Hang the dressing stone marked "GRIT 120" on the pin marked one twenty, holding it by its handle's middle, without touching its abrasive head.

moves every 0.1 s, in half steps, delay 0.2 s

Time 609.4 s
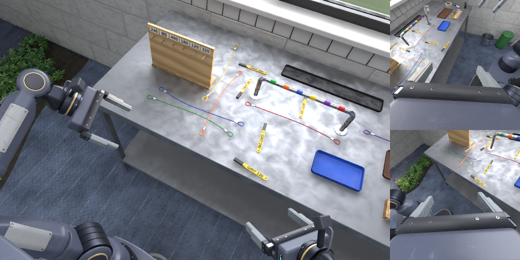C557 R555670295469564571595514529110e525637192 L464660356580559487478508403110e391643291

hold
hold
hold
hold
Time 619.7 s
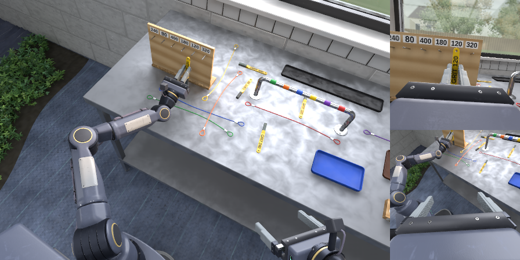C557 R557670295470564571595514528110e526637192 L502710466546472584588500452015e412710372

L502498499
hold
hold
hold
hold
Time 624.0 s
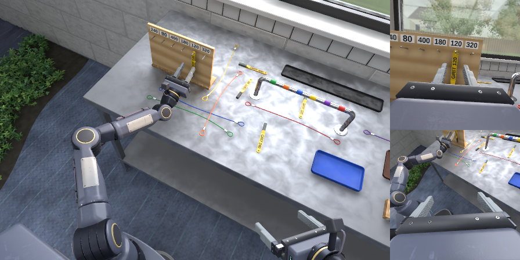C557 R557670295470564571595514528110e526637192 L501709464547475585588499452052e408705370

L476472454479500512536
L478470461482500509500
L485476472488500507500
L495488487
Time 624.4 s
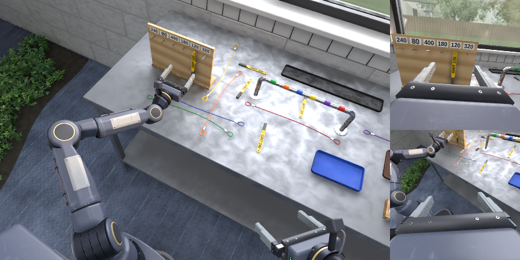C557 R557670295470564571595514528110e526637192 L496705454548491587588500452103e403689364

hold
hold
hold
hold
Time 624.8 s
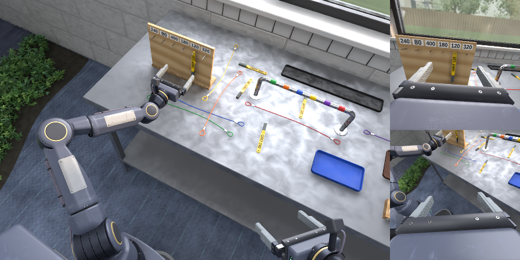C557 R557670295470564571595514528110e526637192 L494702451548497588588500452110e402680360

hold
hold
hold
hold
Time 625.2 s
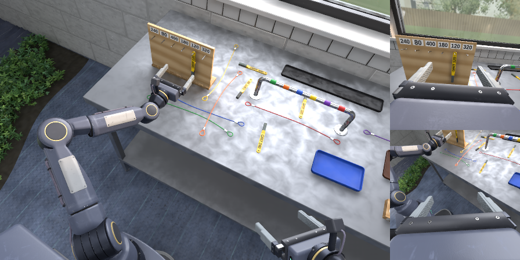C557 R557670295470564571595514528110e526637192 L494702451548497588588500452110e402680360

hold
hold
hold
hold
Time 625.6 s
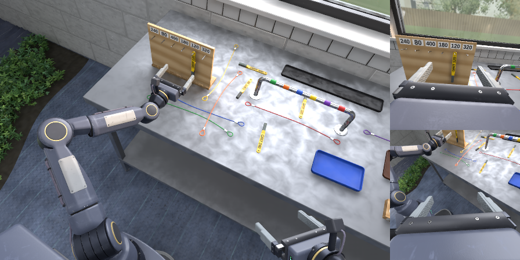C557 R557670295470564571595514528110e526637192 L494702451548497588588500452110e402680360

done
